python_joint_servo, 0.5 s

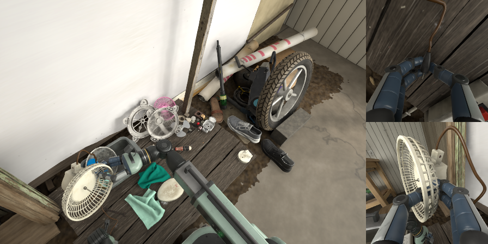R joints 2 92 87 92 -78 16, 618 46 557, 25 97 3, 94 -24 -25, 0, tips 0 7 138, 12 17 149, -12 17 149. L joints 1 70 60 0 -65 41, 525 175 125, 9 0 -100, -75 -66 -7, 2, tips 0 9 143, 12 -14 147, -12 -6 144. Torso joints 19. Camera 250 83 1340, 36 -43 -82, -68 -72 8
right.servo_j([0.040, 1.610, 0.087, 1.598, -1.355, 0.280])
right.gripper.move(0.000)
right.move_thumb(0.000, 0.007, 0.138)
right.move_index(0.012, 0.017, 0.149)
right.move_middle(-0.012, 0.017, 0.149)
left.servo_j([0.010, 1.230, 0.060, 0.001, -1.138, 0.710])
left.gripper.move(0.002)
left.move_thumb(0.000, 0.009, 0.143)
left.move_index(0.012, -0.014, 0.147)
left.move_middle(-0.012, -0.006, 0.144)
torso.move(0.019)

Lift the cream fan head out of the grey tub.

right.servo_j([-0.005, 1.449, 0.088, 1.826, -1.349, -0.246])
right.move_thumb(0.000, 0.026, 0.123)
right.move_index(0.012, -0.016, 0.131)
right.move_middle(-0.012, -0.017, 0.132)
left.servo_j([0.011, 1.222, 0.061, 0.002, -1.130, 0.710])
left.gripper.move(0.000)
left.move_thumb(0.000, -0.018, 0.126)
left.move_index(0.012, 0.011, 0.135)
left.move_middle(-0.012, 0.011, 0.134)
